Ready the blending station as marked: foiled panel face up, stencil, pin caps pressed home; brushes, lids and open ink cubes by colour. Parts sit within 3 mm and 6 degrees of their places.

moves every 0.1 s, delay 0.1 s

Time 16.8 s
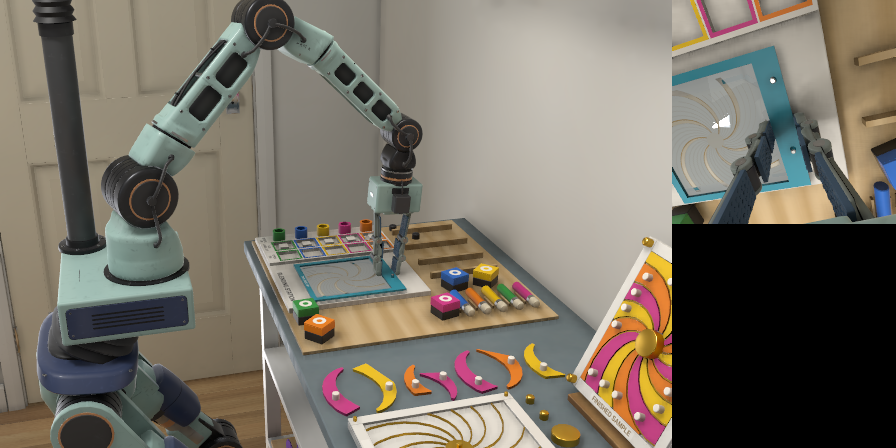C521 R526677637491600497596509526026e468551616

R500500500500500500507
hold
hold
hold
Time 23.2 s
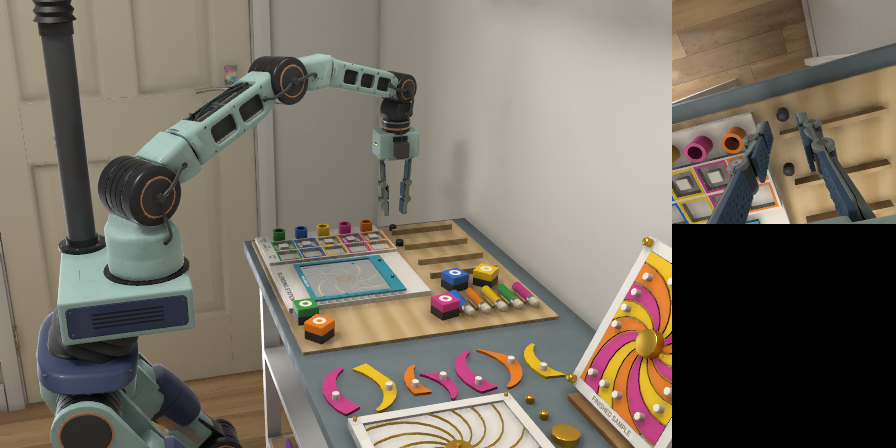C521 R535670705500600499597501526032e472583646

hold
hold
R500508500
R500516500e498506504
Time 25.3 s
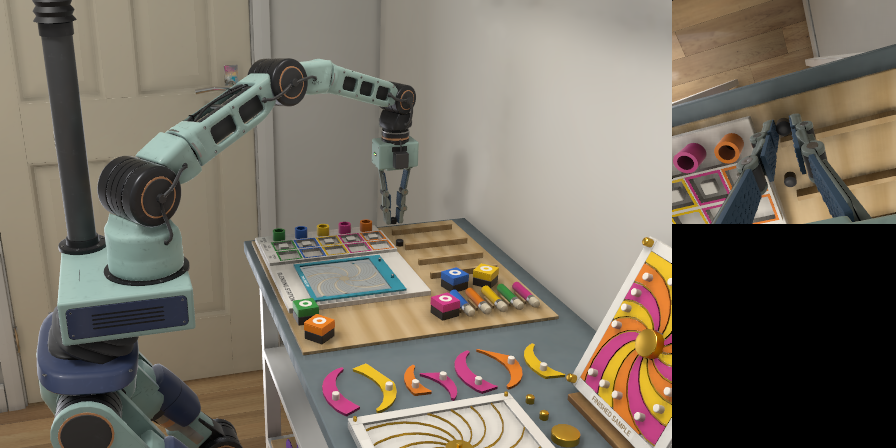C521 R534673701500600499597501526017e471579645

R496485445
R496492441
R496496441
R496496439
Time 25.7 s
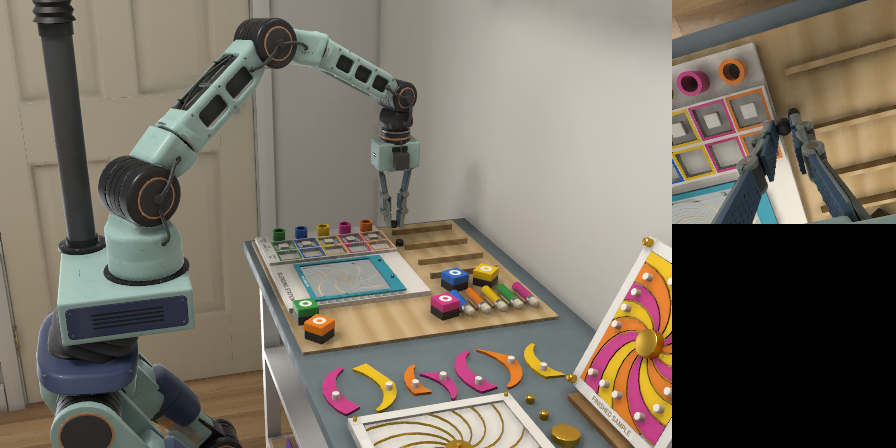C521 R532668676500600500597500526017e467559631

R496495438e491473472
R496495441e491477474
R496495440e492479473
R497496441
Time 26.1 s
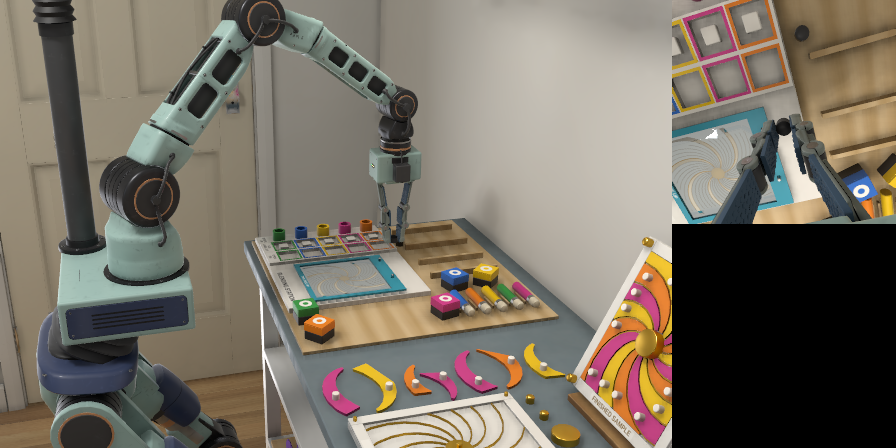C521 R530666652500600500597500526017e464550622

R497501448
R497507457
R498514474
R499519489
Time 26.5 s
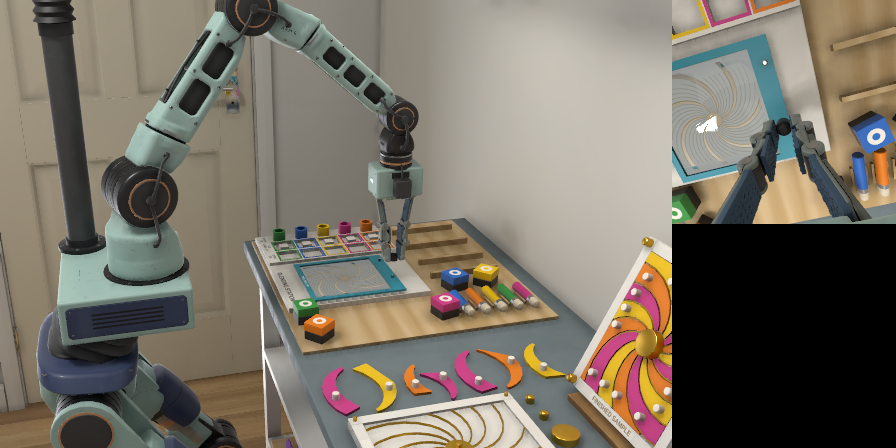C521 R529668631499600500597501526017e462544611

R500514497
hold
hold
R500500501
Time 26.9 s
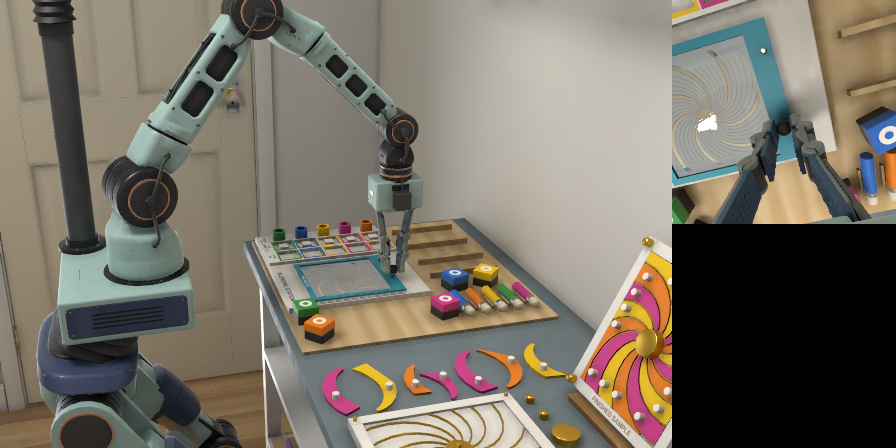C521 R528672630499600499597501526017e464545611

hold
hold
R500502500
R500505500
R500507500
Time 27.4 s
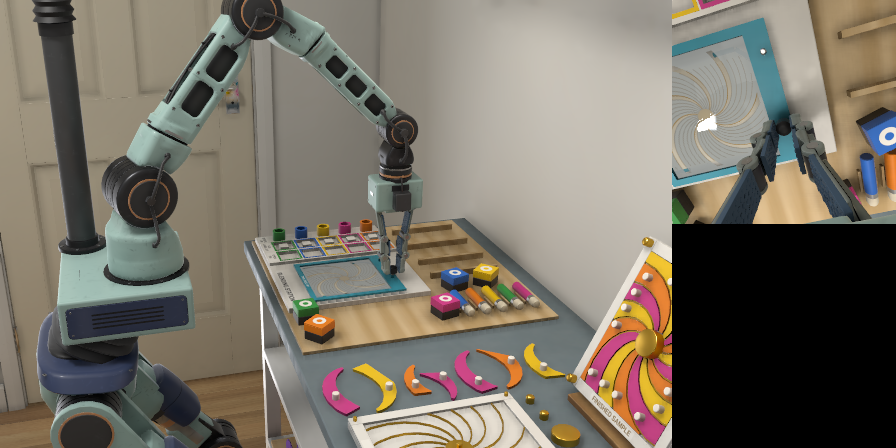C521 R528673630499600499597501526017e464546611

R500506500
R500504500
hold
hold
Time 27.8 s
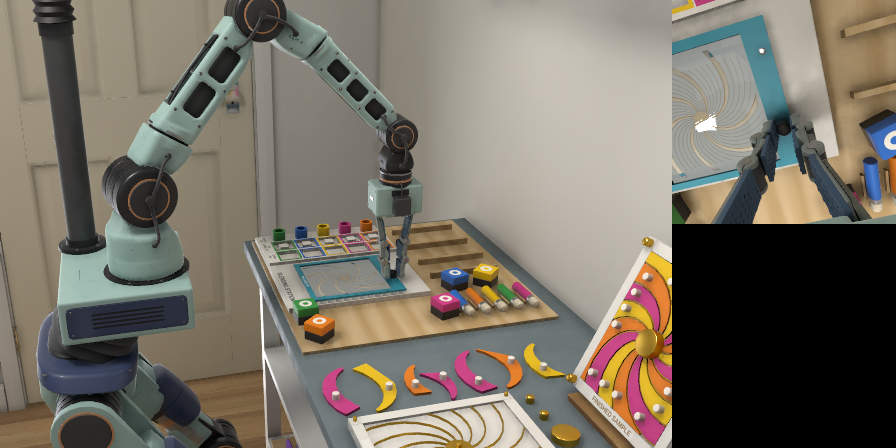C521 R528675630499600499597501526017e465547612

R500500500500500500510
R500500500500500500507
hold
hold
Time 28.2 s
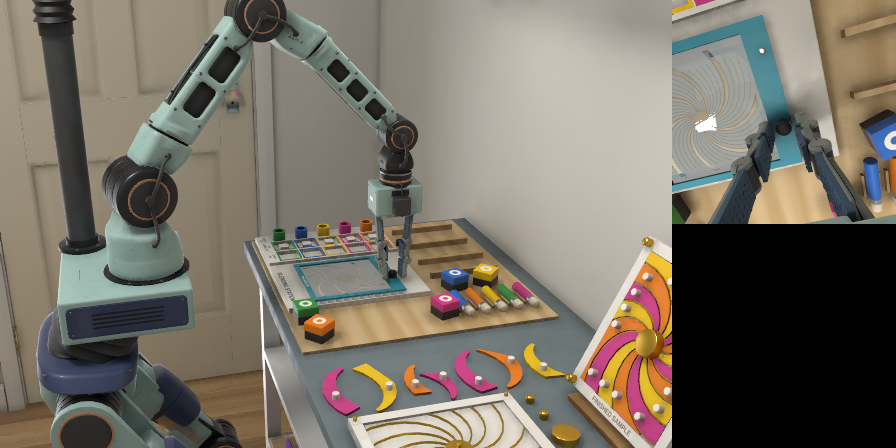C521 R528675630499600499597501526025e465547612

hold
hold
R500496500
R500492500
R501491500
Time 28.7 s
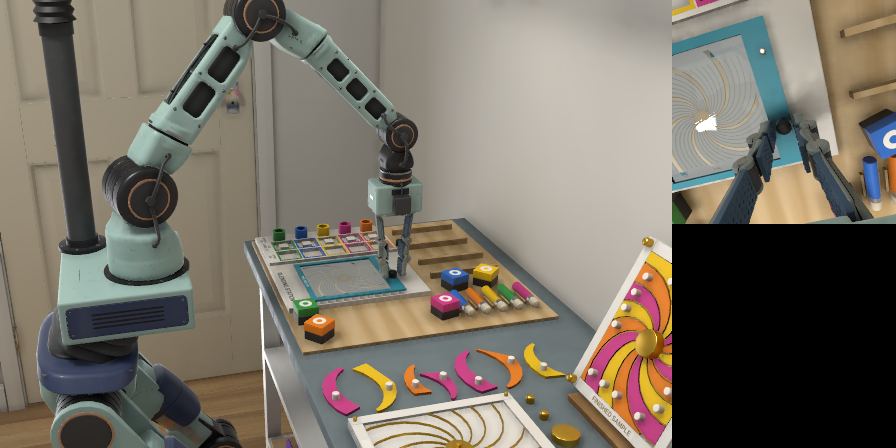C521 R528674630499600499597501526024e465546611

R500492500
R500495500
hold
R500500501
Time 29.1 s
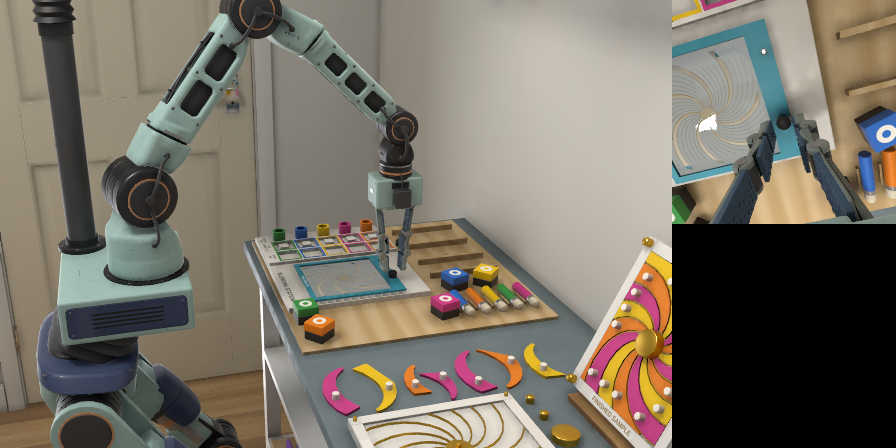C521 R529671630499600499597501526024e464545611

R500500501500500500476
hold
hold
hold
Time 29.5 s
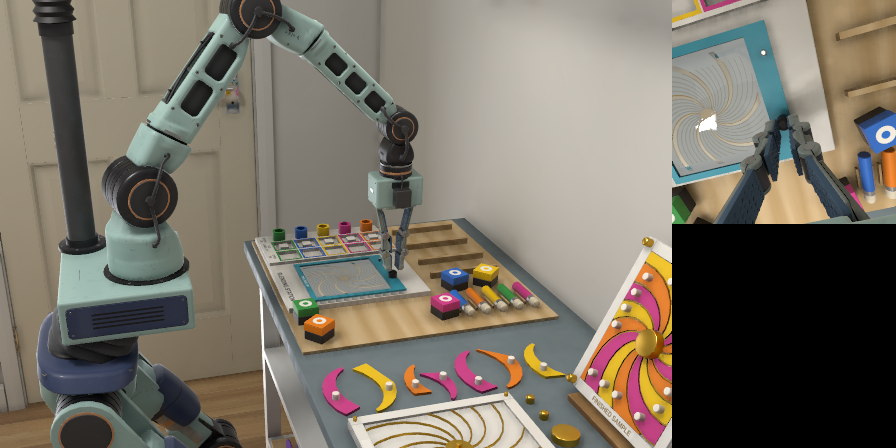C521 R529671630499600499597501526000e464545611

hold
hold
R500501499
R500504500
R500508500
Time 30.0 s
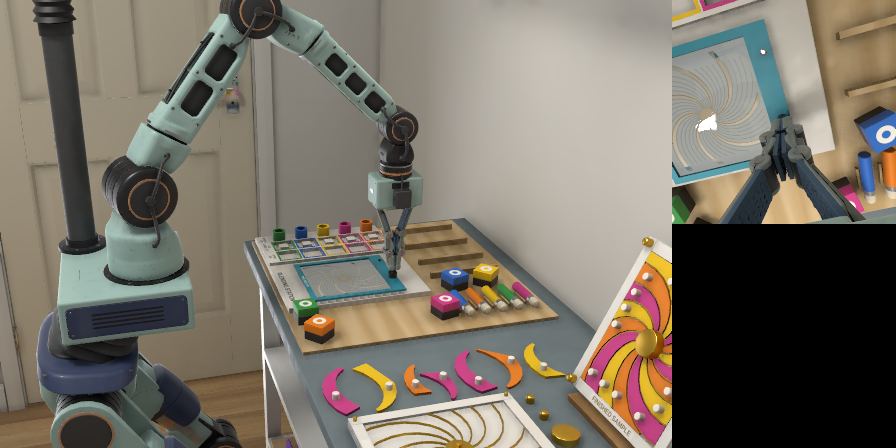C521 R529671630499600499597501526000e464545611

R500511500
R500512500
R499517500
R499520500
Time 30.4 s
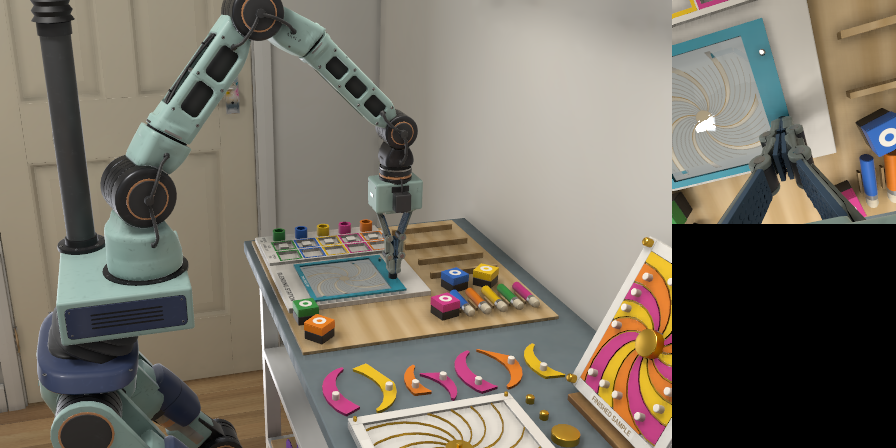C521 R529673630500600500597500526000e465546611

hold
hold
R499510500
R500498501499501501500
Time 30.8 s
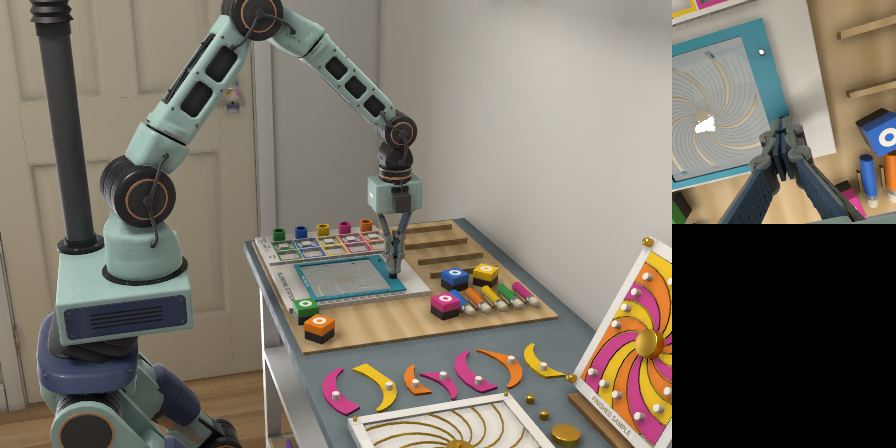C521 R529673630500600500597500526000e465546611

R501482510500505501500
R503468523500509500522e487494509
R506475540500516500500e492503521
R508490554500522500500
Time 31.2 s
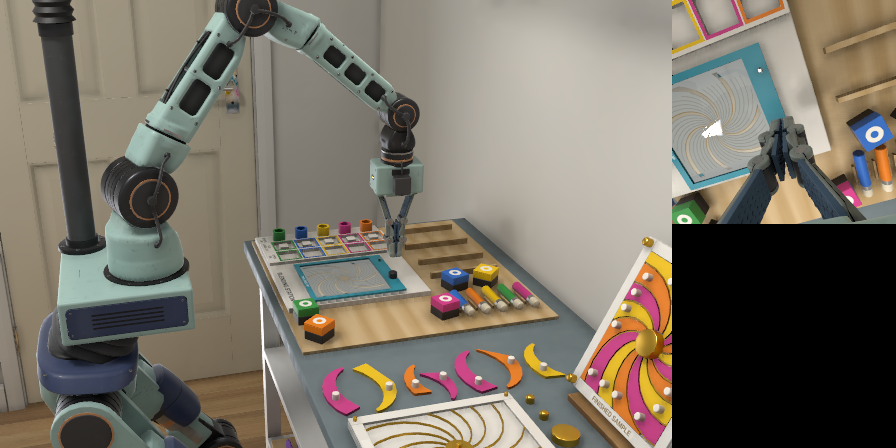C521 R530664637499600500599501516005e462545613

R509499559499525500500
R509498559500525500500
R509498561501525500500
R509500558500524499500
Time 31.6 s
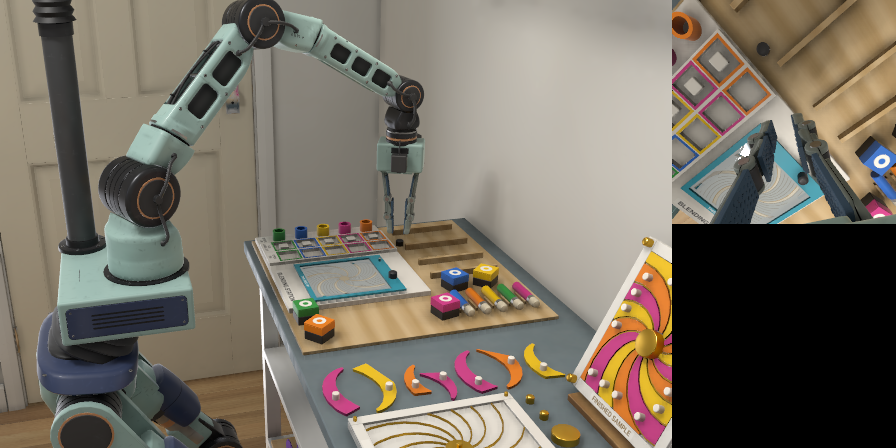C521 R535663666499600499597501474022e464556630

R507505551500521499500
R505511539501517500500
R504517522501510500500
R502520508501504499500
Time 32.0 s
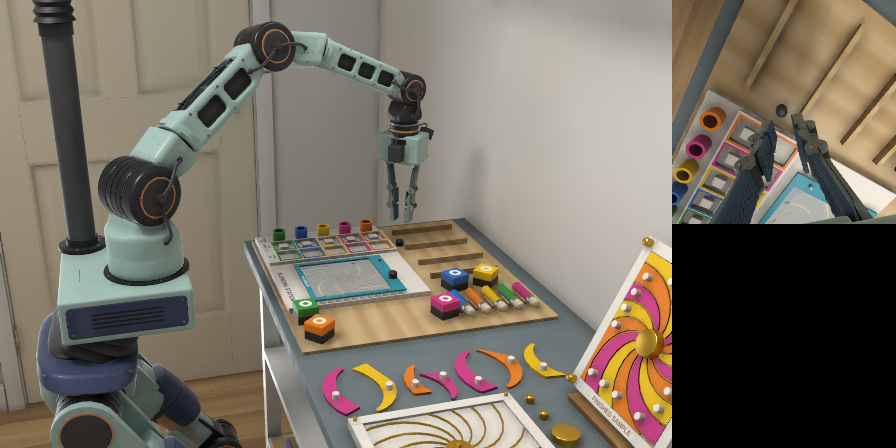C521 R537667683499600498587500451022e467568640

R501514502
hold
R500500499
hold
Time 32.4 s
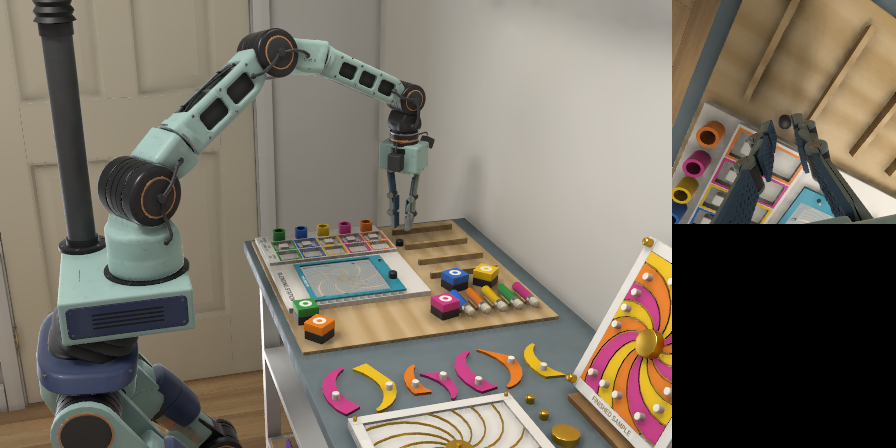C521 R538671684500600499586500450022e468569641

hold
hold
R500508500
R500516500
R500519500
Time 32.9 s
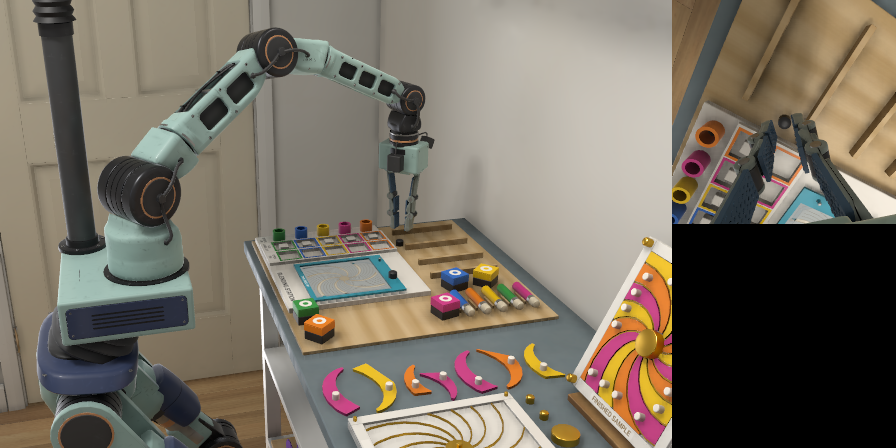C521 R538672683500600499586500450022e468569641

R500516500
R500512500
R500508500
R500504499
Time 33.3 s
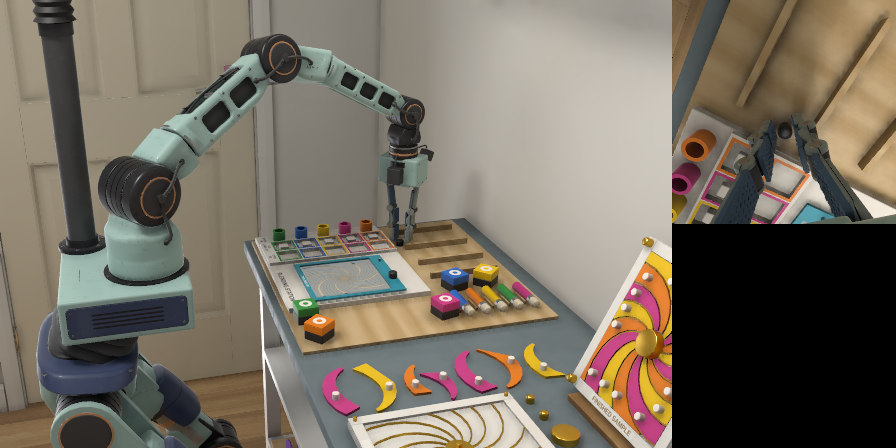C521 R538679683500600499586500450022e469572642

R500502499
R500501500
hold
R500500500500500501492
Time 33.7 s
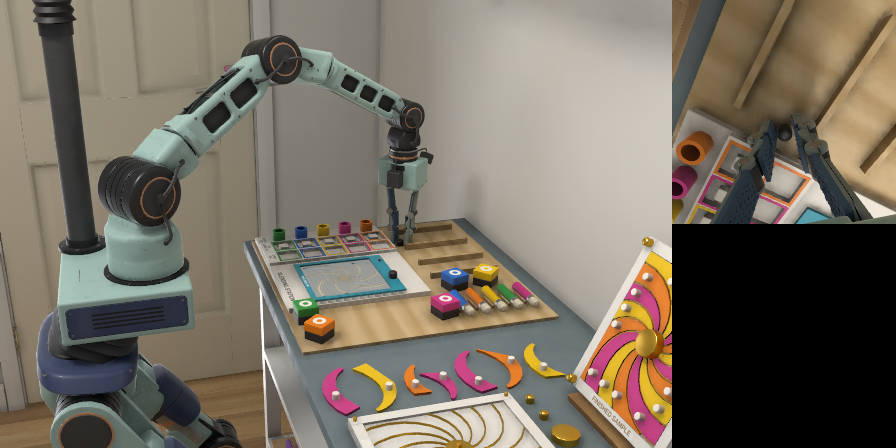C521 R537680683500600499586500450022e470573642

R500500500
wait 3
R500500500500500500496
hold
hold
R500491500
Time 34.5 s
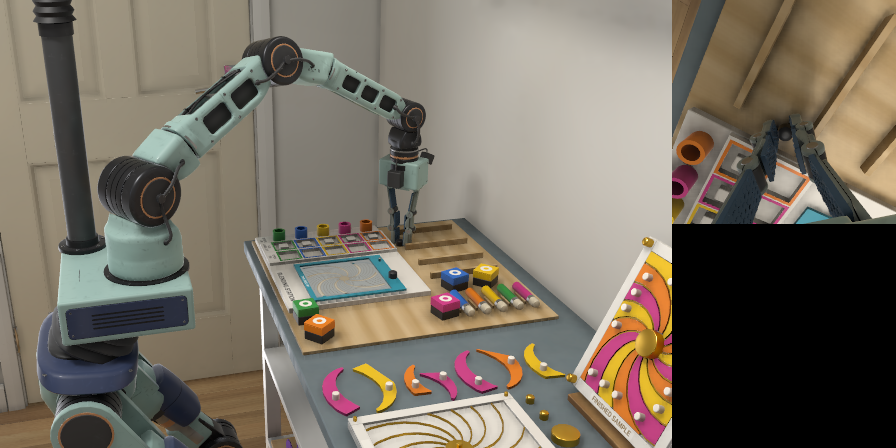C521 R537680683499600499586501450017e470573642

R498482496e492489498
R492478480
R485481464
R481484453
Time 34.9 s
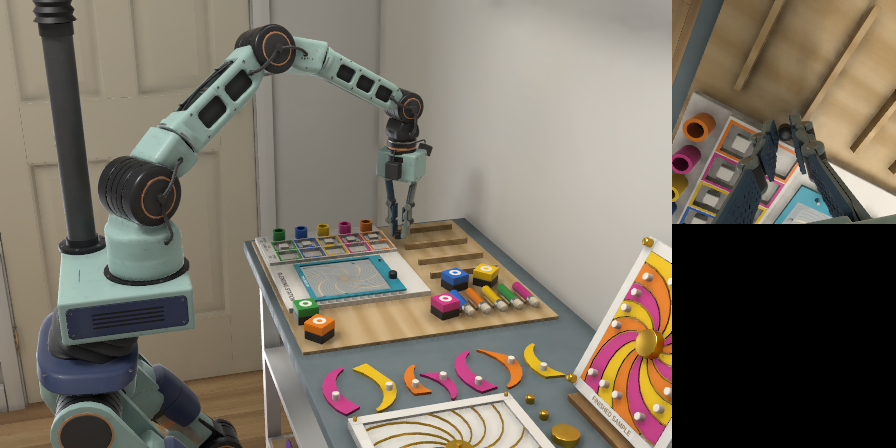C521 R534672675499600500586500450017e465563637

R479488449
R481493452
R484497459
R489507474
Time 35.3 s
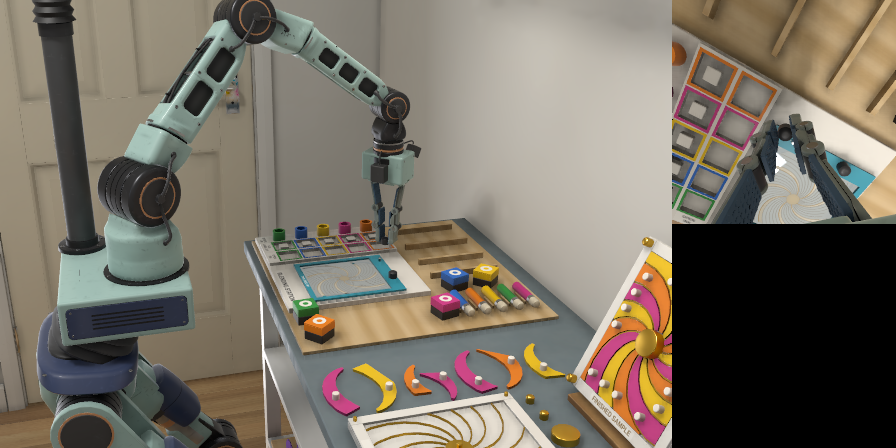C521 R525668655499600500587501450017e458549626

R495514489499500500500
R499512498
hold
R500500500
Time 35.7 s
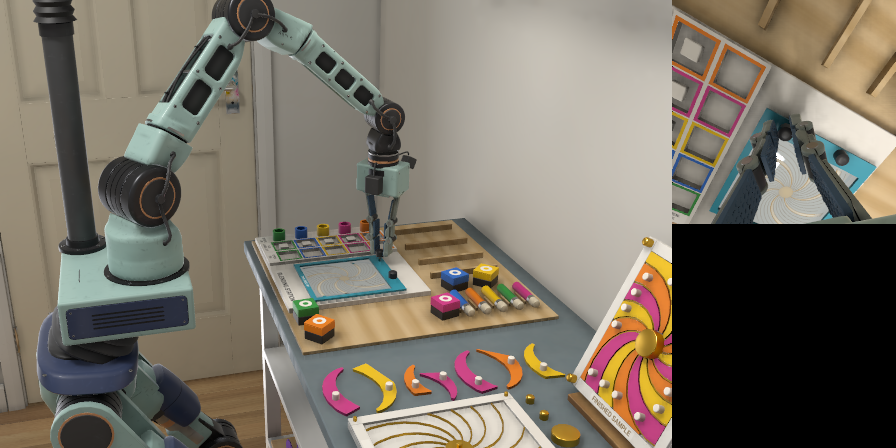C521 R524672652499600499587500450017e459549626

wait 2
R500502500
R500505500
R500506500
R500506500
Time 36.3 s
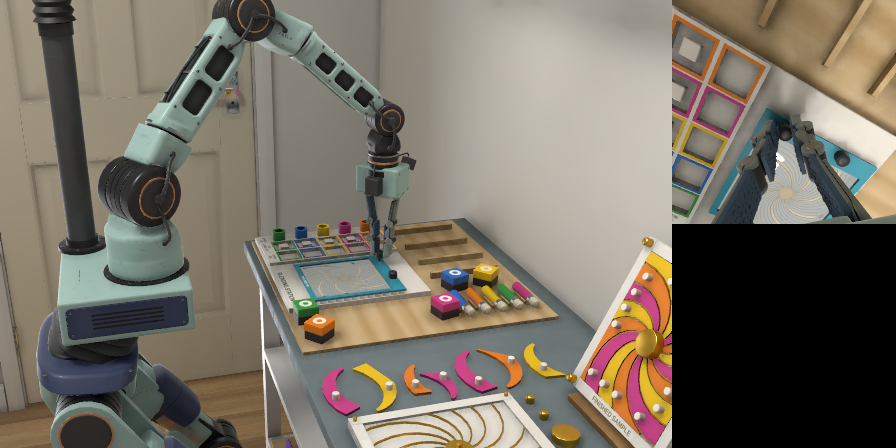C521 R524674652499600499587500450017e459550626

hold
hold
R500500500
hold
R500500500500500500510
